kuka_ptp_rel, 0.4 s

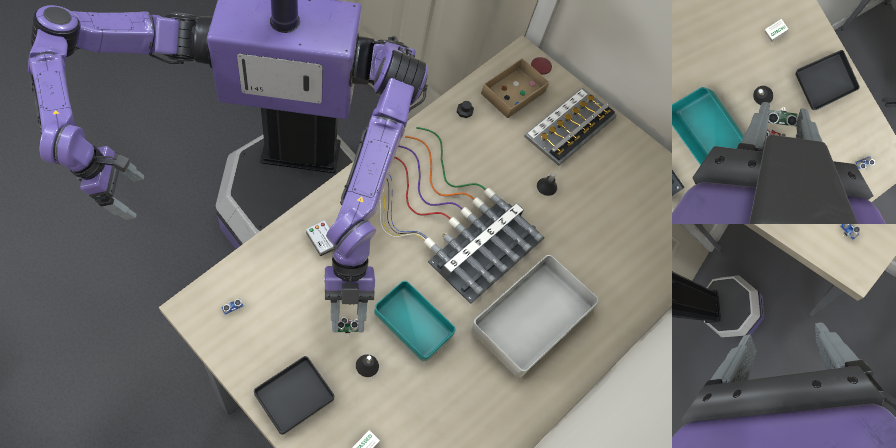R joints -42 122 -125 92 106 104 -99, 499 -257 148, -4 46 -89, 100 8 0, 84. L joints 141 7 14 69 -16 -51 40, 712 240 138, 54 8 -84, 15 -99 0, 41. Torso joints 553. Base. Camera 1247 249 1580, -46 -4 -89, -14 99 3

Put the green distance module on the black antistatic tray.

R: PTP_REL {A1 -0.04, A2 0.06, A3 0.01, A4 -0.05, A5 0.02, A6 -0.01, A7 0.00}
L: PTP_REL {A1 -0.06, A2 0.01, A3 0.00, A4 -0.07, A5 0.03, A6 -0.01, A7 -0.04}
L: GRIP(31.0)
SET_base({forward 6.7, left -0.5, turn_left -10.28})
